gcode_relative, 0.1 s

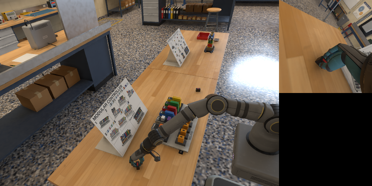R 612 298 24, 0 0 -100, 83 56 0, 11, tips 13 27 104, 17 51 105, 3 51 105. Base. Camera 314 733 889, 40 -70 -60, -89 -44 -7

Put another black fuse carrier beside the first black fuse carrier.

G91 G1 X0.1 Y-1.1 Z11.3 A0.0 B0.0 C-1.5 S0.0
